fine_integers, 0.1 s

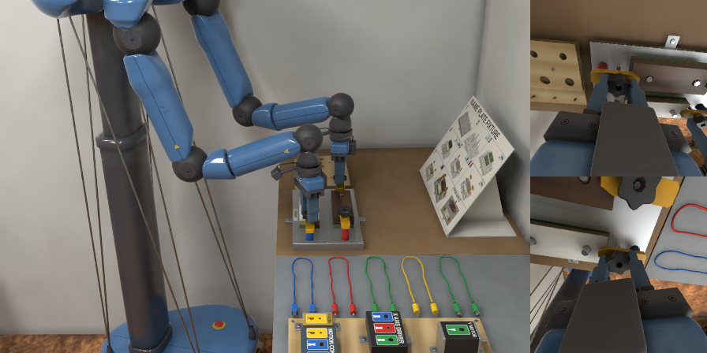R 484 -117 82, 1 0 -100, 57 -82 0, 35. L 528 104 94, 0 0 -100, 14 -99 0, 35. Base. Camera 829 -1653 964, -26 86 -44, 96 28 -3
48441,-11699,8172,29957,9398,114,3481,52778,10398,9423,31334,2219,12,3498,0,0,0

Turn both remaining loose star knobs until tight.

48388,-11752,8347,31378,2286,52,2487,52864,10298,9501,30983,-5018,196,2510,14,-11,-3
